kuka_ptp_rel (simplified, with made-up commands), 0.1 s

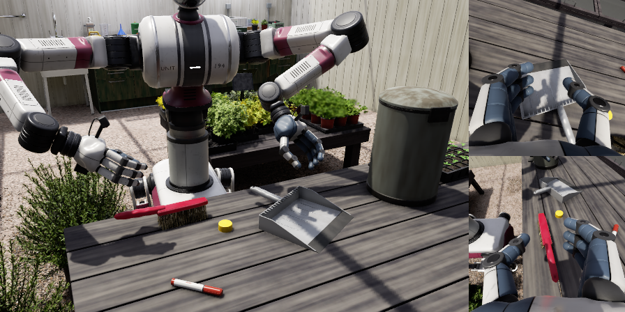R joints 121 63 52 95 -14 -55 -14, 566 -225 181, 0 87 -49, 100 2 4, 56, tips 0 -38 145, 23 36 147, 0 36 147, -23 36 147. L joints 127 42 45 134 26 80 41, 596 233 157, 78 18 -60, 29 -95 10, 49, tips 0 37 145, 23 -30 146, 0 -30 146, -23 -30 146. Torso joints 127. Camera 1524 -249 608, -88 26 -39, 28 96 0

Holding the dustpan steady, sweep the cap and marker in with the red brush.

R: PTP_REL {A1 -2.60, A2 -1.96, A3 1.57, A4 -1.48, A5 -1.74, A6 -0.42, A7 0.41}
R: GRIP(60.2)
L: PTP_REL {A1 -2.56, A2 -4.75, A3 2.82, A4 -2.24, A5 5.74, A6 3.20, A7 2.60}
L: GRIP(47.3)
L: SET_thumb({thumb_x 0.0, thumb_y 4.8, thumb_z 0.9})
L: SET_index({index_x 0.0, index_y -4.9, index_z 0.0})
L: SET_middle({middle_x 0.0, middle_y -4.9, middle_z 0.0})
L: SET_ring({ring_x 0.0, ring_y -4.9, ring_z 0.0})
